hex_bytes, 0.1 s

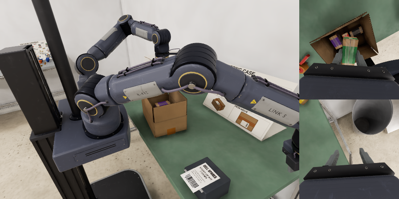R 415 494 336, 22 97 2, 10 0 -100, 66. L 42 355 837, 0 100 1, -25 0 -97, 39. Base. Camera 621, -4 48 88, 100 9 0

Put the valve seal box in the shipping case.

7FF7F97FC8008008006657FB7FC800800800800B978086758CF
